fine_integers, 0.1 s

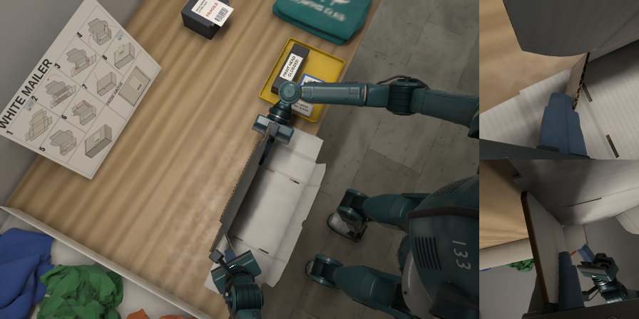R 490 -41 857, -2 94 -34, -100 -2 1, 2. L 449 231 856, 37 -30 -88, -59 -81 3, 0. Base. Camera 424 206 1824, 12 -22 -97, -89 -45 -1
49002,-4098,85717,-14697,14531,10494,249,44933,23061,85618,27472,-8802,6861,0,0,0,0

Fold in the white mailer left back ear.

49002,-4038,85274,-14732,14575,10414,41,43632,19471,85426,28482,-5519,6501,90,13,1,3
